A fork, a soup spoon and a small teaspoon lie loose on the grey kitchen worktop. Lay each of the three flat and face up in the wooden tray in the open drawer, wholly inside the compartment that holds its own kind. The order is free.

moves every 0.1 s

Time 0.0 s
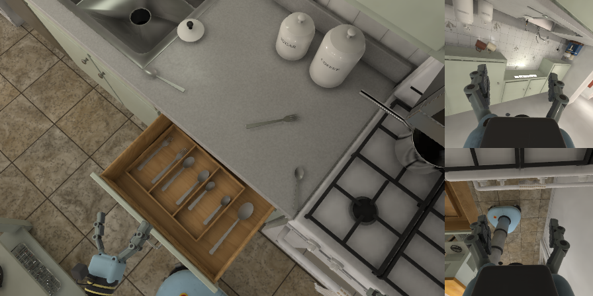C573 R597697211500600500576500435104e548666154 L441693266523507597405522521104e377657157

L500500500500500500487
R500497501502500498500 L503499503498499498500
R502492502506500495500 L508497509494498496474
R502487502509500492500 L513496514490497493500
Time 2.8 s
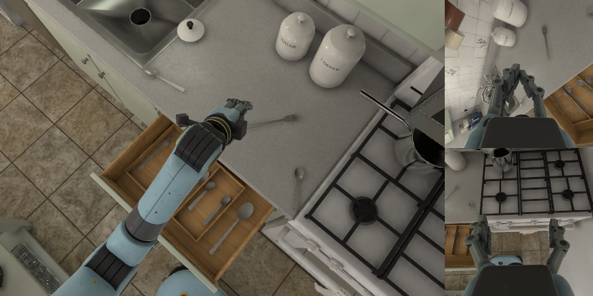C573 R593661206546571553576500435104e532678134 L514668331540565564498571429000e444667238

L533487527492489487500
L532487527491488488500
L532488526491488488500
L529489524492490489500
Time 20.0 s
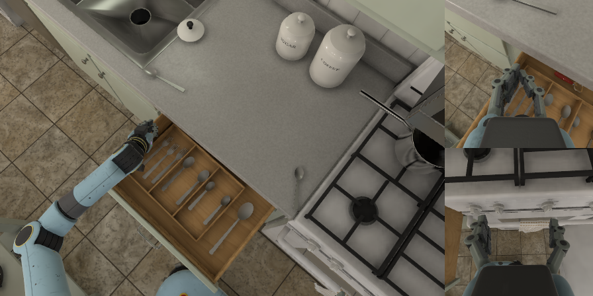C573 R593734206546571553576500435104e532752135 L440748350511568573599500485000e378716250

L505471524506487488500
L507473528504487487500
L510476530502487486500
L512480532500488486500
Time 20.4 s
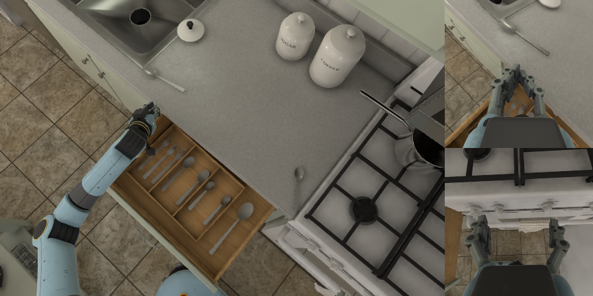C573 R593734206546571553576500435104e532752135 L443737362509563577598480504000e388718256

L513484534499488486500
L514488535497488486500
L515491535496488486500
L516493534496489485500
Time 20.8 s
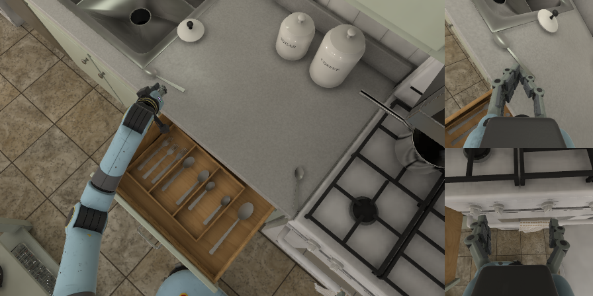C573 R593734206546571553576500435104e532752135 L449732377510565576589461522000e407719264

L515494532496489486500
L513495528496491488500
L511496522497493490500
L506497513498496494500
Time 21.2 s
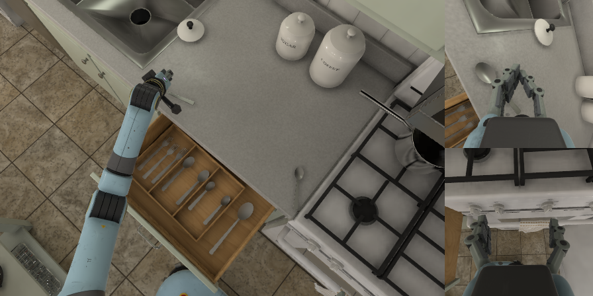C573 R593734206546571553576500435104e532752135 L453731388512567573579449534000e422711272

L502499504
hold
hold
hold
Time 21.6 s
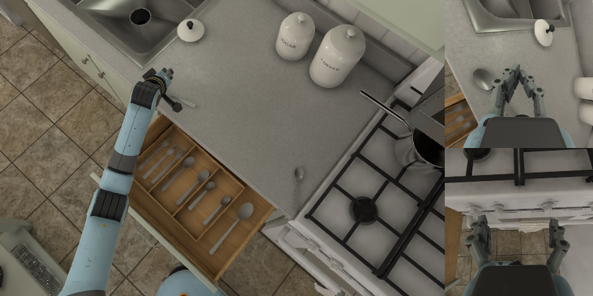C573 R593734206546571553576500435104e532752135 L454731389512567573577448535000e424710273

L506505487500496495500
L512509475499492490500
L514512472497490488500
L513512476497489487500
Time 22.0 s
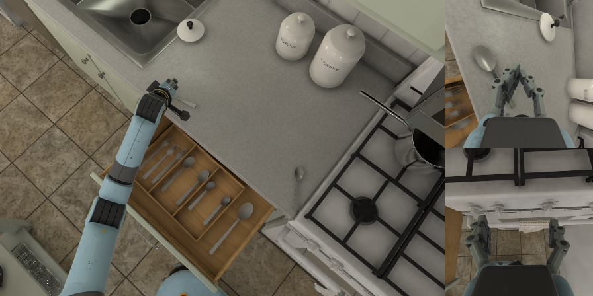C573 R593734206546571553576500435104e533752135 L459734380513567573565439545000e421717269

L511514480497489486500
L508514484497489486500
L505513489497490487500
L504512493497491488500
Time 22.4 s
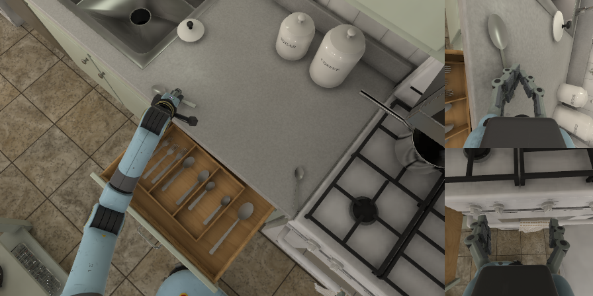C573 R593734206546571553576500435104e532752135 L462740374515567573544430556000e418722264

L502510496498493491500
L500509498499496494500
L500509499
L501508499
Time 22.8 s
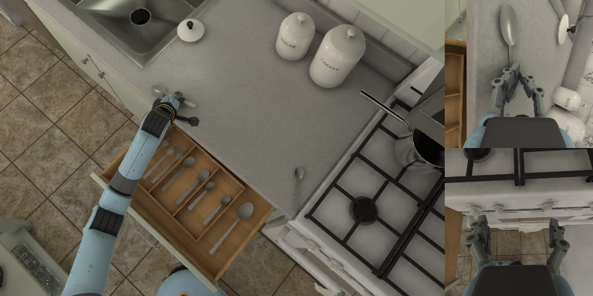C573 R593734206546571553576500435104e532752135 L462743374517566573535427559000e417724263

L504507495499500500500
L508507491
L513507486
L518507481499500501500
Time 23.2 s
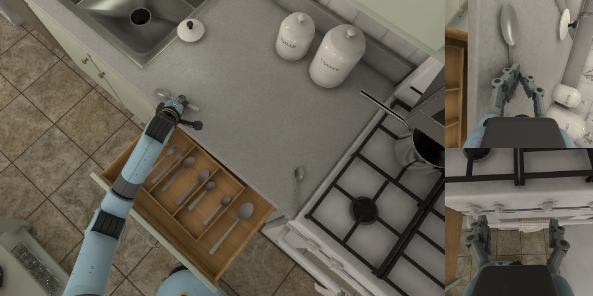C573 R593734206546571553576500435104e532752135 L466743369517566573534426559000e418726261

L523507476
L525507474
L527507473
L527507473
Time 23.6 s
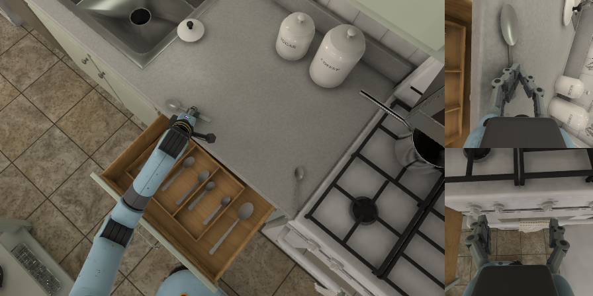C573 R593734206546571553576500435104e532752135 L477743359517566573534426558000e423731256

L527507473
L526507473
L524507475
L521507479
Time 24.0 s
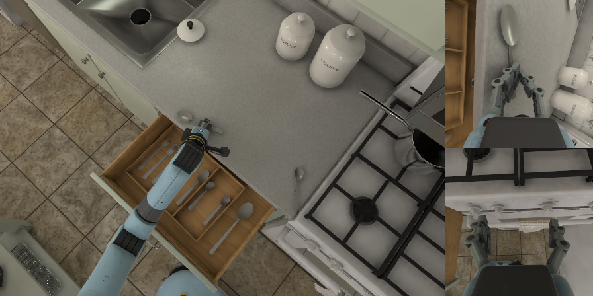C573 R593734206546571553576500435104e532752135 L486743349517566573534426558000e431737250

L516507484
L511505488
L505499493497500502500
L501492496495501502518
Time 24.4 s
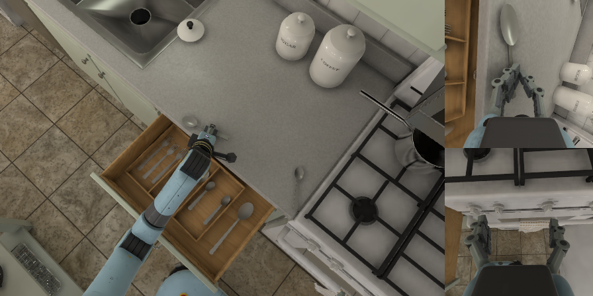C573 R593734206546571553576500435104e532752135 L491743344516568572535428560000e436738247

L499486498492501501500
L497485498488501501536
L497488497485501502500
L496490497483501502500
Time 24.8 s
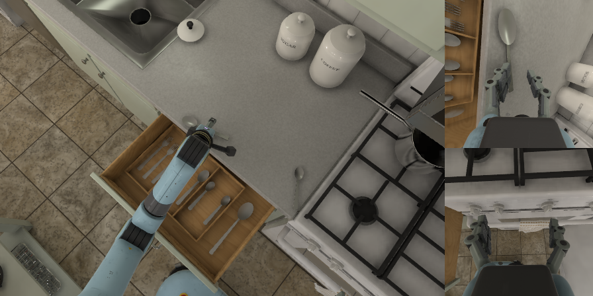C573 R593734206546571553576500435104e532752135 L490738343516580558537441572036e438732254

L496491496483501502500
L495491495484501502500
L495492496486501501500
L496494497488501501500
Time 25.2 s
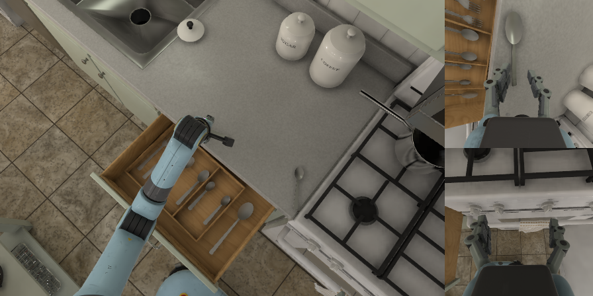C573 R593734206546571553576500435104e532752135 L488734341515591538539459583036e440724262

L498497498
L500498499498500500500
L500499499
hold
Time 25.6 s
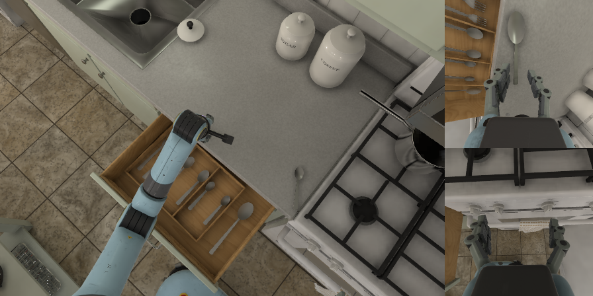C573 R593734206546571553576500435104e532752135 L488734341515593535539462584036e441721264

L500501501499500501500
L503507504493499503500
L505513507488499505500
L505516506485499507500
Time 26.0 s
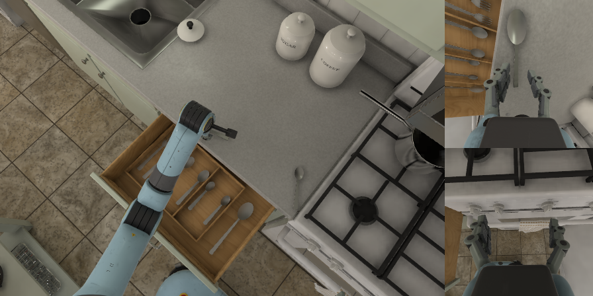C573 R593734206546571553576500435104e532752135 L489738343509597523540475588036e446716266

L504516504483499507500
L502515501484499507500
L501513500487499506500
L500511499492499504500
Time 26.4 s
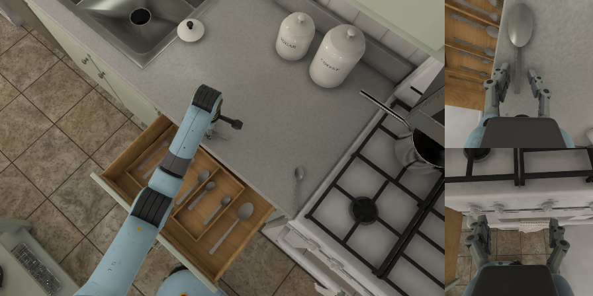C573 R593734206546571553576500435104e532752135 L490745344500600501540499592036e456701272

L500509499
L499506499
L499504500
hold
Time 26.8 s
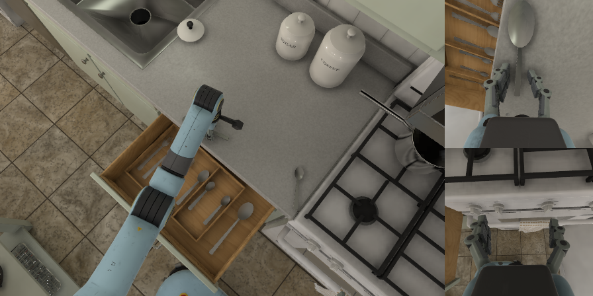C573 R593734206546571553576500435104e532752135 L490746344500600500539500592036e457699272

hold
L499504499499500501490
L499504499499500501490
L499504499499500500490
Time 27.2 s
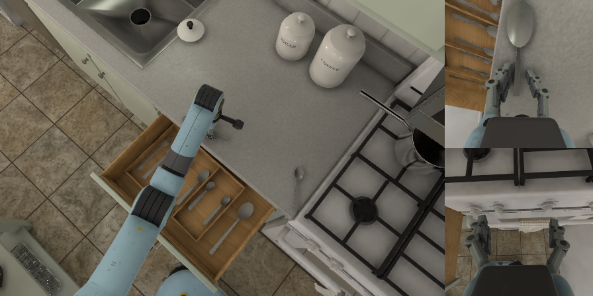C573 R593734206546571553576500435104e532752135 L491746344499600500539500592027e457698272

L499504498499500500471
hold
hold
hold
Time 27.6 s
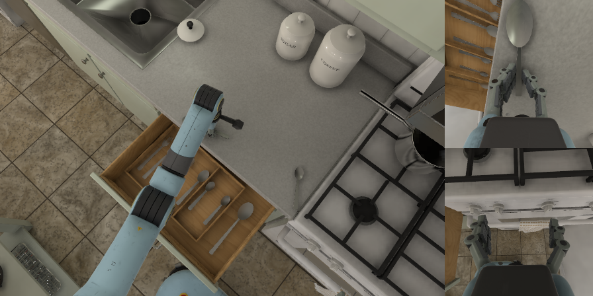C573 R593734206546571553576500435104e532752135 L491746344500600500539500592011e457699272

hold
hold
hold
L498493498500501501500
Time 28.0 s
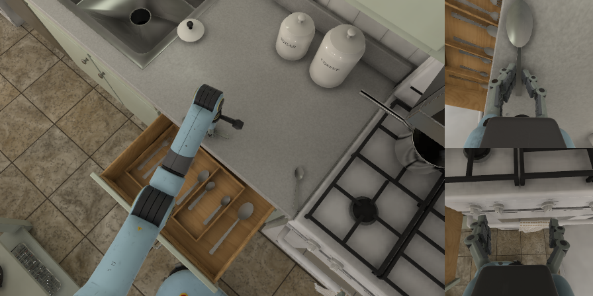C573 R593734206546571553576500435104e532752135 L491746344500600500539500592011e457699272

L497483497501503500500
L494479494505507498500
L490483489509511498500
L487489486511513497500
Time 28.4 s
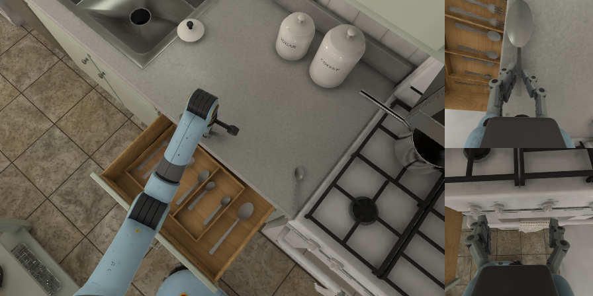C573 R593734206546571553576500435104e533752135 L488738341502599510550490586011e452708270

L487492486512513497500
L487495485512513496500
L488496486513513496500
L489498486514512497500
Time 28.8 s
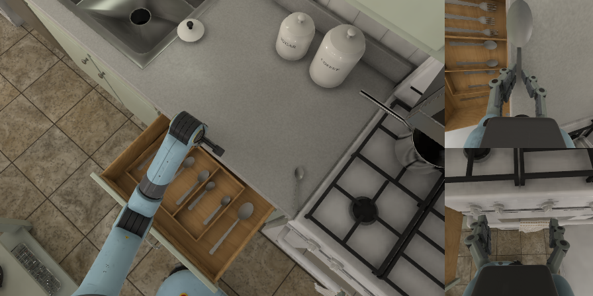C573 R593734206546571553576500435104e533752135 L482736335511595529564471571011e438722264

L490499486514512498500
L490502487515512499500
L490505488515512499500
L490508488515511500500
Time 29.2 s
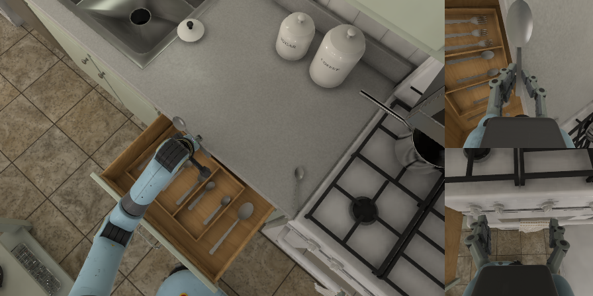C573 R593734206546571553576500435104e533752135 L478737329518586547575457551011e423731256

L490509488515511501500
L490511488514512503500
L490514488513513504500
L490516487512513506500
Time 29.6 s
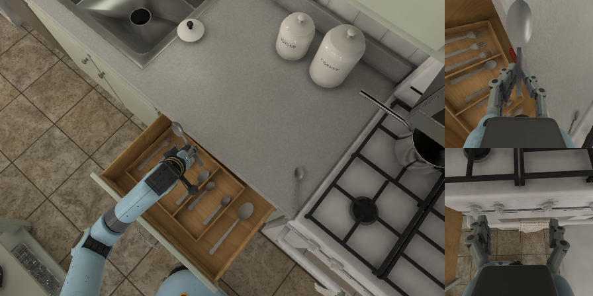C573 R593734206546571553576500435104e533752135 L474743324524576560584453527011e406736247

L489518486511514507500
L489520486508514508500
L489522485505515510500
L489522485502515511500
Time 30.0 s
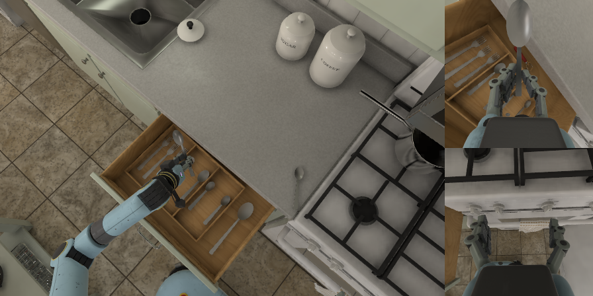C573 R593734206546571553576500435104e533752135 L470752317527573563593464502011e393736239

L489522486499515511500
L490521487496515511500
L491520488494514511500
L492519489492514511500
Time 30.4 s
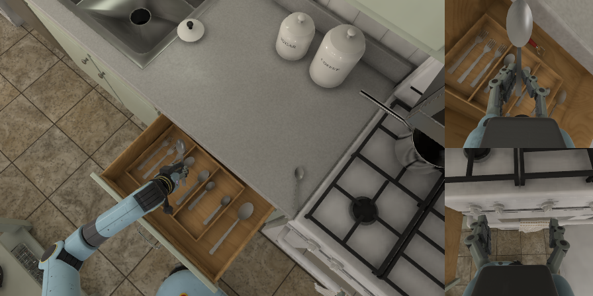C573 R593734206546571553576500435104e533752135 L466761312527581552596479483011e387733237

L492518490492514511500
L493517491491514511500
L494517491491513511500
L495517492491513510500
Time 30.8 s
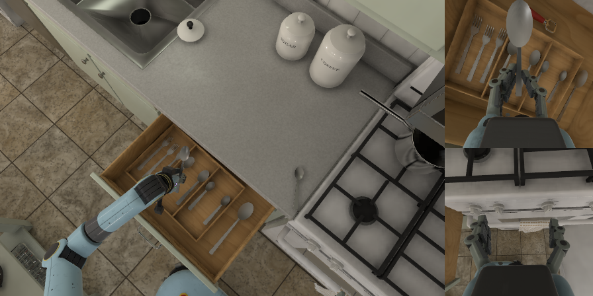C573 R593734206546571553576500435104e532752135 L463768309523590538594490468011e389734239

L494518492490513509500
L495518493490514509500
L495518494490514509500
L495518494491513510500
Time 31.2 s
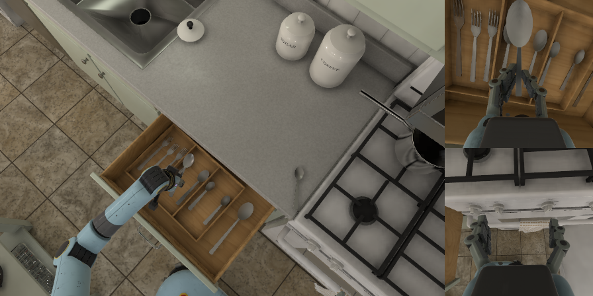C573 R593734206546571553576500435104e532752135 L460777306515597518585497448011e395736240

L495520493491513510500
L495524493491513510500
L496527494491512509500
L497528495493508507500
